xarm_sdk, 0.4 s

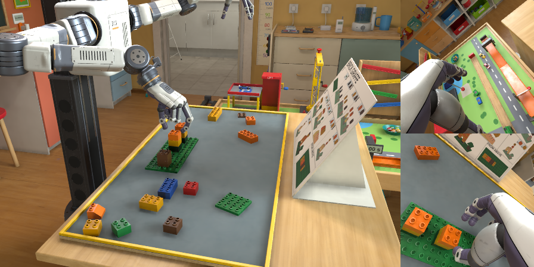R 474 -387 97, 0 0 -100, 100 -7 0, 45, tips 15 17 124, 24 76 125, 6 76 125, -10 40 62, -22 39 57. L 538 302 337, 0 0 -100, -100 0 0, 96, tips 15 12 123, 21 -106 124, 4 -106 125, -13 -107 122, -28 -104 102. Camera 807 -1339 517, -24 88 -40, 97 25 -1
right.set_servo_cartesian([473.8, -387.5, 97.2, -179.9, 0.2, 86.1])
right.set_gripper_position(396)
right.move_thumb(15.1, 16.5, 123.8)
right.move_index(23.7, 76.4, 125.0)
right.move_middle(6.2, 76.1, 124.7)
right.move_ring(-9.7, 40.5, 62.1)
right.move_little(-21.6, 39.4, 56.5)
left.set_servo_cartesian([537.8, 301.7, 336.9, 180.0, 0.0, -90.0])
left.set_gripper_position(850)
left.move_thumb(15.1, 12.0, 123.1)
left.move_index(21.1, -105.7, 124.2)
left.move_middle(4.0, -106.2, 125.3)
left.move_ring(-12.5, -106.9, 121.6)
left.move_little(-28.1, -104.4, 102.2)

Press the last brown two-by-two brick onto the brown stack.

right.set_servo_cartesian([508.8, -499.6, 114.4, -180.0, 0.0, 58.1])
right.set_gripper_position(390)
right.move_thumb(15.2, 17.5, 124.8)
right.move_index(23.7, 77.2, 124.9)
right.move_middle(6.0, 75.9, 125.5)
right.move_ring(-9.7, 40.5, 64.1)
right.move_little(-21.8, 40.1, 57.7)
left.set_servo_cartesian([537.8, 301.5, 336.7, 180.0, 0.0, -90.0])
